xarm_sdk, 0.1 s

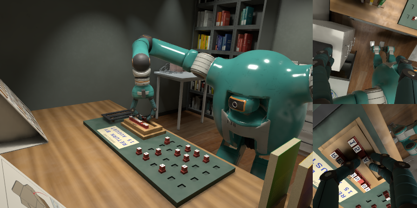R 381 -339 64, -8 3 -100, -73 68 8, 18, tips 0 -18 145, 12 20 147, -12 16 145. L 329 277 322, 0 -1 -100, -1 -100 1, 126, tips 0 75 145, 12 -74 147, -12 -74 147. Base. Camera 1002 219 376, -75 -60 -29, -63 77 4
right.set_servo_cartesian([381.2, -339.1, 63.7, 175.3, -2.0, -132.8])
right.set_gripper_position(124)
right.move_thumb(0.0, -17.9, 144.7)
right.move_index(11.5, 19.7, 146.8)
right.move_middle(-11.5, 15.7, 145.3)
left.set_servo_cartesian([328.7, 277.1, 321.5, 179.5, 0.0, -0.5])
left.set_gripper_position(850)
left.move_thumb(0.0, 75.1, 145.4)
left.move_index(11.5, -74.0, 146.5)
left.move_middle(-11.5, -74.1, 146.5)
base.move(0.0, 0.0, 0.0)

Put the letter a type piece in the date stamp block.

right.set_servo_cartesian([381.5, -339.3, 63.3, 175.3, -2.0, -132.8])
right.set_gripper_position(192)
right.move_thumb(0.0, -25.2, 144.8)
right.move_index(11.5, 20.7, 146.7)
right.move_middle(-11.5, 19.1, 145.9)
left.set_servo_cartesian([329.1, 277.2, 321.6, 179.5, 0.0, -0.5])
base.move(0.1, 0.0, 0.0)
